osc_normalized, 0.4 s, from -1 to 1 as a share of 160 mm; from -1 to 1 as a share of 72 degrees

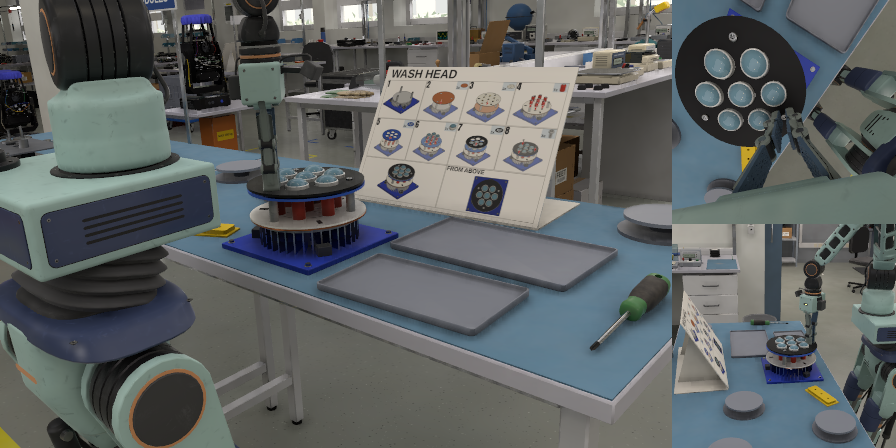R 321 66 134, 0 0 -100, -71 -71 0, 9. Base. Camera -334 -738 371, 67 68 -30, 70 -71 -6

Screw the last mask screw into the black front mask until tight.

[-0.001, -0.002, -0.006, -0.003, 0.002, -0.658, 1.00, 0.000, 0.000, 0.000]
